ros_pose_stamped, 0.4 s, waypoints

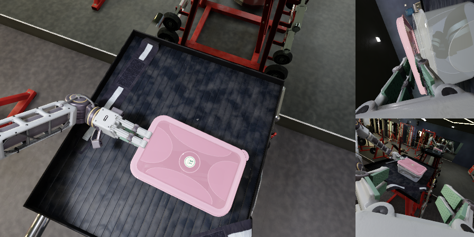R 304 -62 1534, 35 89 -29, 92 -38 -4, 112. L 398 565 1321, 67 -74 -1, 0 1 -100, 13. Camera 402 356 1956, 17 34 -93, 92 -39 2
right_pose: {position: {x: 0.3038, y: -0.0622, z: 1.5343}, orientation: {x: -0.674, y: -0.438, z: -0.485, w: 0.343}}
right_gripper: {position: 0.1119}
left_pose: {position: {x: 0.3975, y: 0.5651, z: 1.3215}, orientation: {x: -0.253, y: 0.663, z: -0.658, w: 0.252}}
left_gripper: {position: 0.0126}

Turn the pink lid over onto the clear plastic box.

right_pose: {position: {x: 0.3033, y: -0.0628, z: 1.5344}, orientation: {x: -0.674, y: -0.438, z: -0.486, w: 0.343}}
left_pose: {position: {x: 0.3976, y: 0.5646, z: 1.3150}, orientation: {x: -0.255, y: 0.672, z: -0.649, w: 0.250}}
left_gripper: {position: 0.0000}
